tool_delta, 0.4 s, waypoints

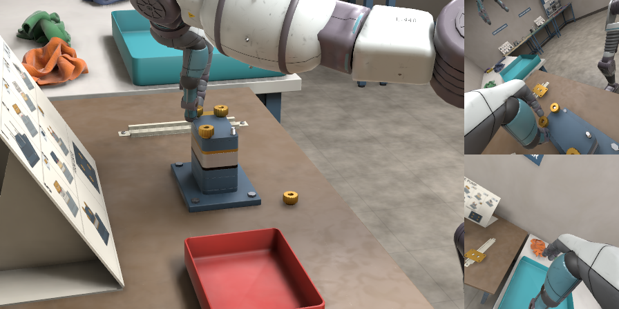R 57 140 1794, 0 100 0, -99 0 -13, 119, tips 21 -14 152, 30 130 154, 6 130 155. L -60 449 1225, -1 100 0, -15 0 -99, 15, tips 21 -33 153, 23 -82 155, 8 -54 93. Camera 585, 0 40 92, 100 -1 0

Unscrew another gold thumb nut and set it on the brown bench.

R500500500500500500500 L500498499500501569492t500496500i501507500m500500499
